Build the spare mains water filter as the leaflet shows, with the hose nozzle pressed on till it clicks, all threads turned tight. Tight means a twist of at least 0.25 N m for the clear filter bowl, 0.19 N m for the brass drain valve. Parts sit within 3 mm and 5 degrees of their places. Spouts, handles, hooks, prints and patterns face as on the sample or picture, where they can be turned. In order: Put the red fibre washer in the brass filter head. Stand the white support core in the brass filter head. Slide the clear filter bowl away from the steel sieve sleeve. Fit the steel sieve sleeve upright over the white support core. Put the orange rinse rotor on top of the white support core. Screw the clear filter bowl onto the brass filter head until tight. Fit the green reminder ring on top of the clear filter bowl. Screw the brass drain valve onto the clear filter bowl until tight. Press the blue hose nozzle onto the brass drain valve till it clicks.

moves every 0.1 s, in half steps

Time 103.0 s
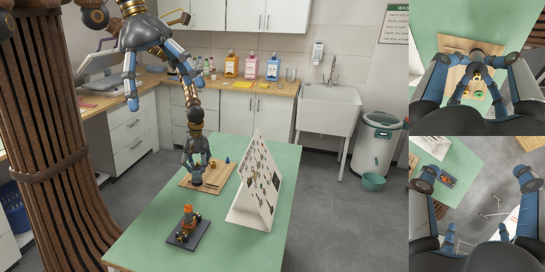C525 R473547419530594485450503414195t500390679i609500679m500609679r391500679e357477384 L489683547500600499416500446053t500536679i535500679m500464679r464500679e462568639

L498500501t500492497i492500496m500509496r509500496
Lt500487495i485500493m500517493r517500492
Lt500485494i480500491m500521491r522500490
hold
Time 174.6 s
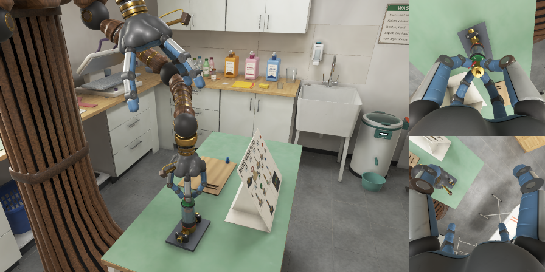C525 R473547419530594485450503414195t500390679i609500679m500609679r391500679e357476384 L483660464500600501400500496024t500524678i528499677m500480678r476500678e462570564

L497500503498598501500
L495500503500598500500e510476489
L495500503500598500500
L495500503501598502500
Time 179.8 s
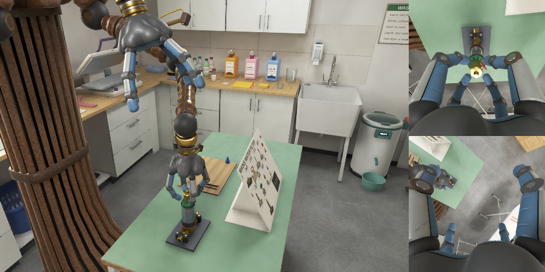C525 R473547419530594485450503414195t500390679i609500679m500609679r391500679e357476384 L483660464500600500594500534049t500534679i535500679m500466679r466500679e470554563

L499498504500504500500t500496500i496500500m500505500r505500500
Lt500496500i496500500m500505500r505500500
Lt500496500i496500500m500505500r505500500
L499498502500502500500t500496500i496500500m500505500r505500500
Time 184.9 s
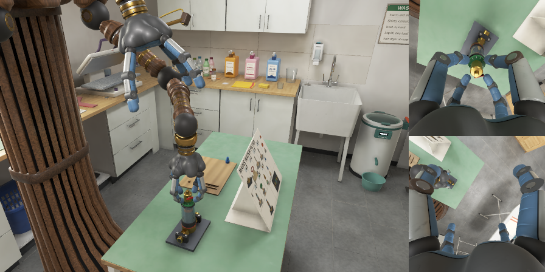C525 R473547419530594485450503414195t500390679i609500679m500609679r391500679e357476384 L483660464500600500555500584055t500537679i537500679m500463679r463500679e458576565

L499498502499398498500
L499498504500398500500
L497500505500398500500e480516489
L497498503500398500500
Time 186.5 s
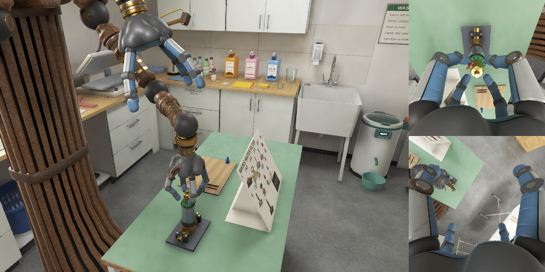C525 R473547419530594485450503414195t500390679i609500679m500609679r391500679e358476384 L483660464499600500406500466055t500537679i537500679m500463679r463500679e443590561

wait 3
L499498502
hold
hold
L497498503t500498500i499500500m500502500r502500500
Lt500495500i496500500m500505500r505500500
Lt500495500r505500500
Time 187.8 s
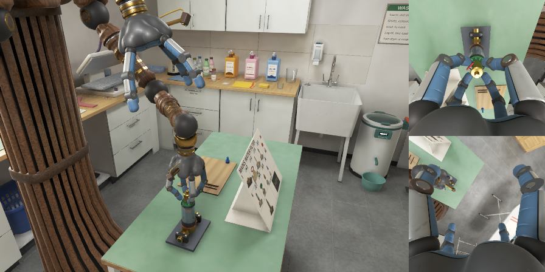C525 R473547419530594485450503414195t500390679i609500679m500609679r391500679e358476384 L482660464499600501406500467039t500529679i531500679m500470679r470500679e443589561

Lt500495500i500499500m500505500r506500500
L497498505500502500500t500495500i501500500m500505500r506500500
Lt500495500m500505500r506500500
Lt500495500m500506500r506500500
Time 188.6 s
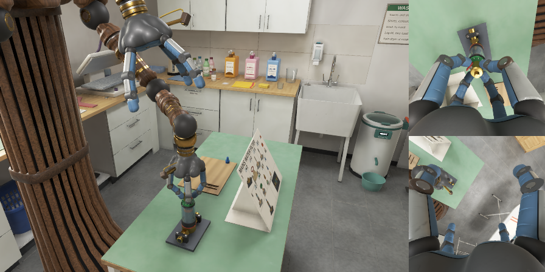C525 R473547419530594485450503414195t500390679i609500679m500609679r391500679e358476384 L482661464500600501400500497024t500521678i529499678m499478678r478501679e445588562

L497496503498594501500t500473482i459501473m501539471r540499470
L497496505498600501500e525476502
L497496503500600500500i460502474
L497496503500600500500
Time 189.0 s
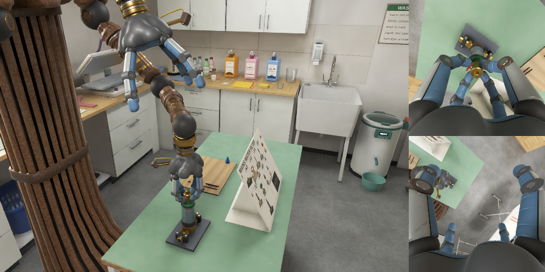C525 R473547419530594485450503414195t500390679i609500679m500609679r391500679e358476384 L482661464501600500425500566023t500521678i529499678m499478678r478500679e450584564

L497496503501600502500e526472495
L497496505501600502500
L495496505500600500500
L495496505500600500500e522472498
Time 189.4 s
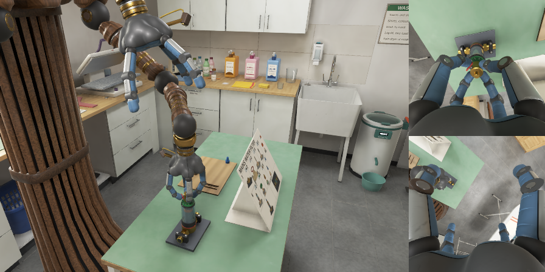C525 R473547419530594485450503414195t500390679i609500679m500609679r391500679e357476384 L482661464501600500482500598023t500521678i529499678m499478678r478500679e455580566

L495496505501600502500
L496496507501600502500
L496496507500600500500
L496496507500600500500i460504474e519470493
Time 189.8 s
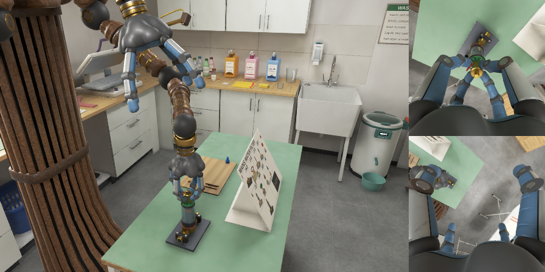C525 R473547419530594485450503414195t500390679i609500679m500609679r391500679e357476384 L482661464501600500555500584023t500521678i529499678m499478678r478500679e459575567

L498496507500600500500
L498496507500600500500
L498496507501598502500
L498496507502598501500e513472486
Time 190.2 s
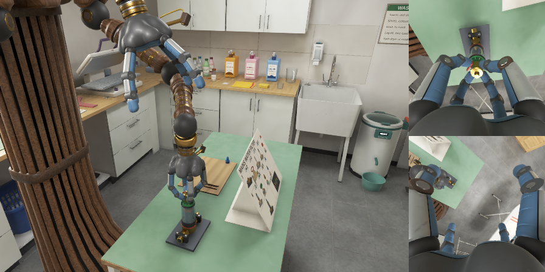C525 R473547419530594485450503414195t500390679i609500679m500609679r391500679e357476384 L482661464500600499599500514023t500521678i529499678m499478678r478501679e463570566

L498496507502596499500
L500496508500596500500
L500496508500596500500m502538472r540498470e510476489
L500496506500594500500e510472485
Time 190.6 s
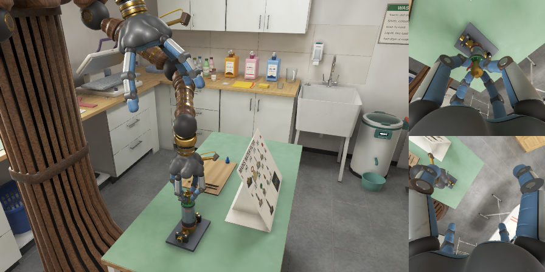C525 R473547419530594485450503414195t500390679i609500679m500609679r391500679e357476384 L482661464500600499583500444023t500521678i529499678m499478678r478501679e466565566

L502496506500594500500
L502494506500586500500
L502494506502572499500
L502496506502546499500
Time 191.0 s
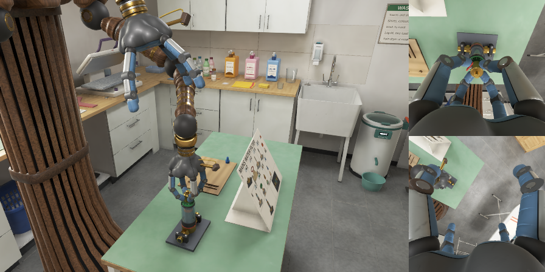C525 R473547419530594485450503414195t500390679i609500679m500609679r391500679e357476384 L482661464500600500537500407023t500521678i529500678m500478678r478500679e467561564

L502494506500518500500
hold
hold
L499498504500500500500
hold
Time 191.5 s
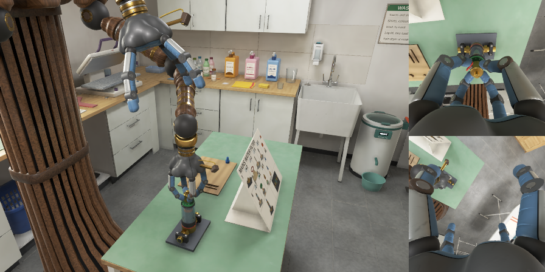C525 R473547419530594485450503414195t500390679i609500679m500609679r391500679e358476384 L482661464499600500533500406023t500521678i529500678m500478678r478500678e467561564

hold
hold
L502496506t500479487i469503482m502530480r532498479
L502494508502496499500t500493496i489501495m501511494r512499494
Lt500501500i501500500m500499500r499500500
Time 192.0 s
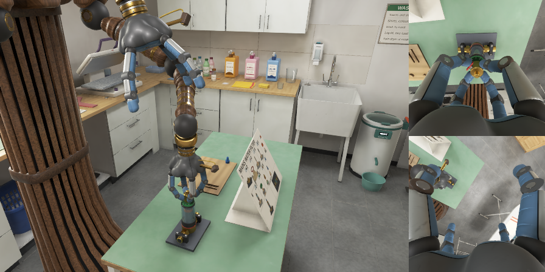C525 R473547419530594485450503414195t500390679i609500679m500609679r391500679e357476384 L482661464499600500534500406025t500522678i530500679m500478678r478501679e467561564

Lt500501500
Lt500501500i501499500m500498500r499500500
L502496506499492498500t500501499i502499499m500498499r499500499
L501498504499468498500t500505499i505500500m500494500r494499499
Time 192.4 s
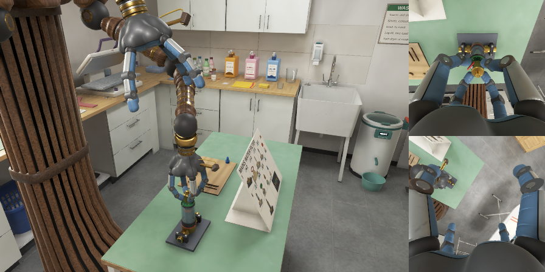C525 R473547419530594485450503414195t500390679i609500679m500609679r391500679e358476384 L483661465500600500539500408030t500525679i532500678m500475678r474501680e467561564

L501498504500442500500t500513499i511500500m500488500r487499498
L499498502500420500500t500513500i509500501m500489501r486499499e471550499
L497498503500406500500t500508501i504500500m500492501r491500500e461566500
L495500505500400500500t500502501i499500500r497500501
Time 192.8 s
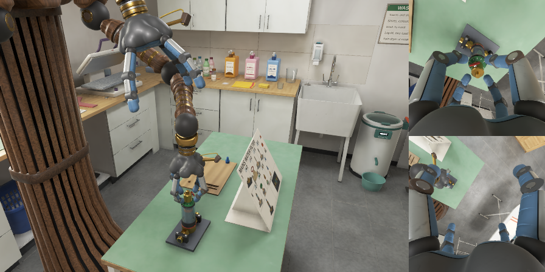C525 R473547419530594485450503414195t500390679i609500679m500609679r391500679e357476384 L483660465499600500585501448054t500538679i540500679m500464679r461500678e463570566

L499498502499400498500i497500500
L499500502499402498500m500499500r502500500
L497500503500402500500
L499498502500402500500r501500500
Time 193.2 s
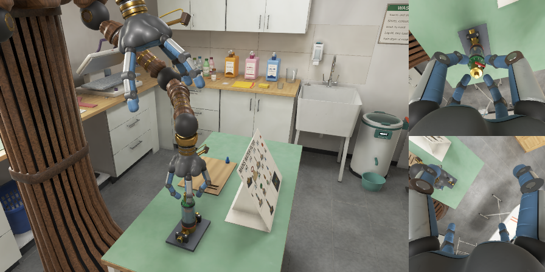C525 R473547419530594485450503414195t500390679i609500679m500609679r391500679e357476384 L483661465500600499598501521055t500538679i537500679m500463679r462500679e458576566

L499498502502402499500e482514486
L497500503502402499500
L497498503499400498500
L497498503499400498500
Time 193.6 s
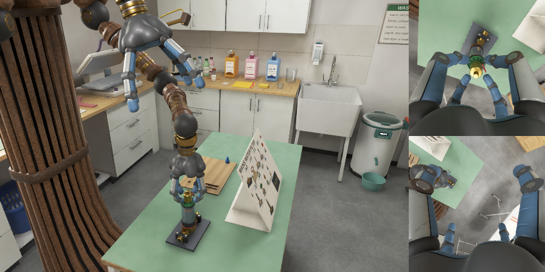C525 R473547419530594485450503414195t500390679i609500679m500609679r391500679e357476384 L483661465500600500557500582055t500538679i537500679m500463679r463500679e454581565

L499498504500402500500e482512486
L499500502500402500500
L499498502500398500500
L497500503500396500500
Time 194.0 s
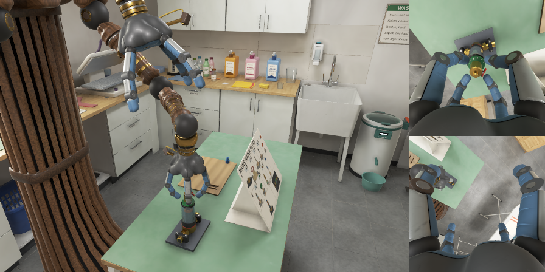C525 R473547419530594485450503414195t500390679i609500679m500609679r391500679e358476384 L483661465500600500484500599055t500538679i537500679m500463679r463500679e449586564

L499498502499396498500e481512484
L497498505501396498500
L499498502500398500500
L497500503500398500500
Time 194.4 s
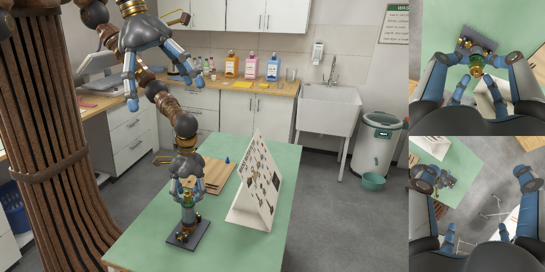C525 R473547419530594485450503414195t500390679i609500679m500609679r391500679e358476384 L483661465500600500418500558055t500538679i537500679m500463679r463500679e443590562

L499498504499396498500
L499498502499396498500e484508486
L499498502500396500500
L499498504500404500500e490500486
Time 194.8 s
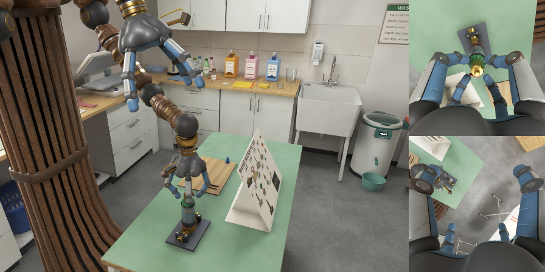C525 R473547419530594485450503414195t500390679i609500679m500609679r391500679e358476384 L483661465499600500401499483055t500538679i537500679m500463679r463500679e439593560

L497498503500418500500
L499496502499442498500
L497500503499472498500
hold
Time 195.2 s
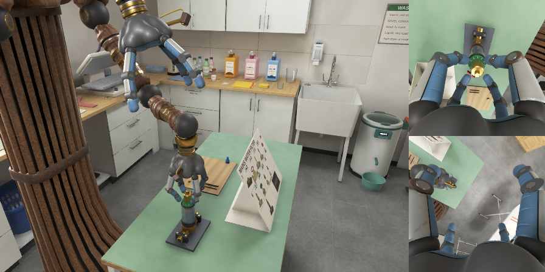C525 R473547419530594485450503414195t500390679i609500679m500609679r391500679e358476384 L483661465500600500414500449055t500538679i537500679m500463679r463500679e436594559

L499498504
hold
L499498502500502500500t500495500i495500500m500505500r505500500
L499498502500504500500
L497498503500504500500t500495500i495500500m500505500
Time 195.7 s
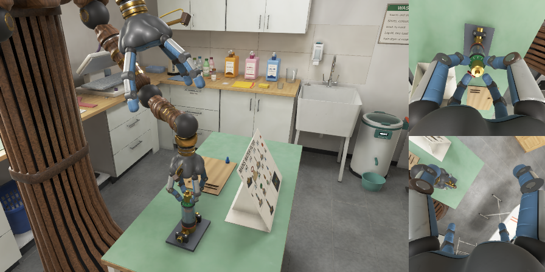C525 R473547419530594485450503414195t500390679i609500679m500609679r391500679e358476384 L483661465500600500413500451047t500533679i534500679m500467679r466500679e436594559

L497498505500504500500t500495500i495500500m500505500r505500500
L499498504500504500500t500495500i495500500m500505500r505500500
L499498502500504500500t500495500i495500500m500505500r505500500
L499498502500504500500t500495500i495500500m500505500r505500500
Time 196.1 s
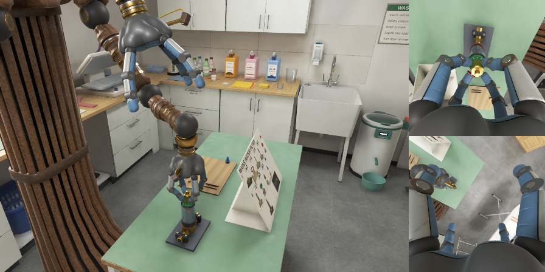C525 R473547419530594485450503414195t500390679i609500679m500609679r391500679e358476384 L483661465500600501411500454037t500528679i528500679m500471679r472500679e436594559

Lt500495500i495500500m500501500r505500500
L499498502500502500500t500495500i495500500r505500500
Lt500500499i494500500r505500500
L499498504500502500500i499500500r505500500
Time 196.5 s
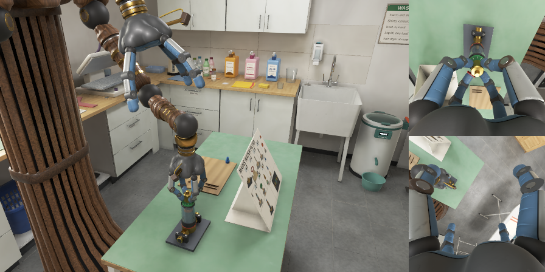C525 R473547419530594485450503414195t500390679i609500679m500609679r391500679e358476384 L483661465500600501411500455035t500525680i525499680m499471680r476500679e437594558

Lr505500500
L499500502500514500500t500492497i490501495m501510496r508500496
L499500502500540500500t500485494i480500490m501519491r516500491e517488502
L499498502498566501500t500484493i477501488m501522489r520500488
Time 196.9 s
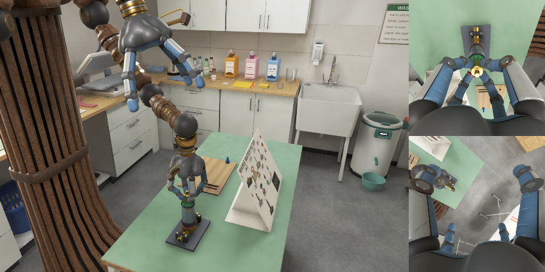C525 R473547419530594485450503414195t500390679i609500679m500609679r391500679e358476384 L483661465500600501403500475032t500524679i523499679m499472679r479500679e438593559

L499498502498588501500
L499498502500600500500t500484492i476502487m501524487r521500487
L498498501500602500500t500483491i474502485m502526485r524500485e529474501
L496498501500602500500t500482490i473502484m502527484r524500484
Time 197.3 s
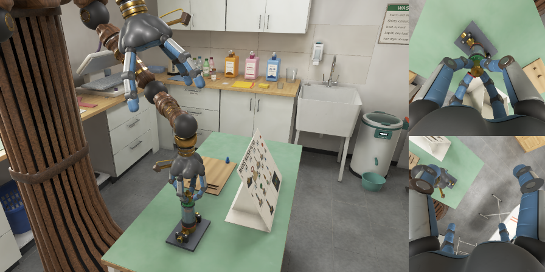C525 R473547419530594485450503414195t500390679i609500679m500609679r391500679e358476384 L483661464501600500412500547031t500524678i523498679m499473679r479500679e443590561

L497496503501602502500
L497496503501604502500m502527485r524500485
L497496503500604500500e527474501
L495496503500602500500
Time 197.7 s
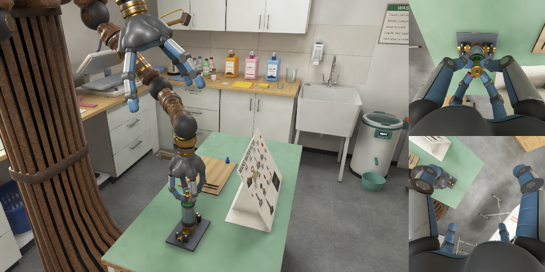C525 R473547419530594485450503414195t500390679i609500679m500609679r391500679e357476384 L483661464501600500471500596031t500523678i523498679m498473679r479500678e448586563

L495496503500602500500
L495496505501602502500
L495496505501604502500e524470498
L495496505500604500500
